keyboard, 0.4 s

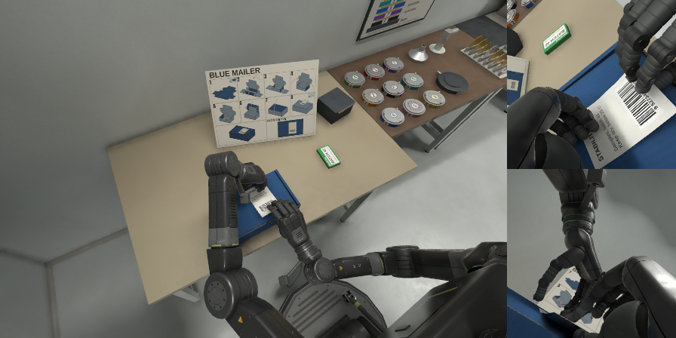R 69 778 306, -47 42 77, -22 -91 36, 19, tips 15 27 125, 21 62 125, 4 62 125, -12 62 122, -27 65 109. L 2 788 378, -11 99 -6, -87 -12 -47, 41, tips 15 -19 124, 22 -75 125, 4 -74 125, -12 -75 122, -28 -76 109. Base. Camera 885, 1 86 51, 100 -1 0

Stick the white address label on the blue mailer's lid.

R> d9 f16 s22 k5 l3 x3 thumb 0 5 0 L> z3
